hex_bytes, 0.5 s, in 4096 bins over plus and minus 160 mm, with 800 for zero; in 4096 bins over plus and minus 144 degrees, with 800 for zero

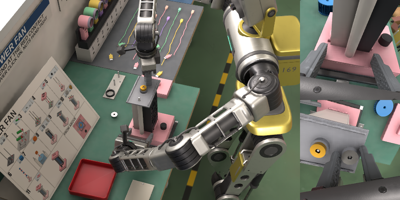R -53 1216 1199, 0 100 0, -16 0 99, 32. L -89 1399 1094, 29 41 86, 95 0 -32, 73. Base. Camera 1459, -3 74 67, 100 4 0

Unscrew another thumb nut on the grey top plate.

7FD800807803804B54B4D800800800800800800561800800800
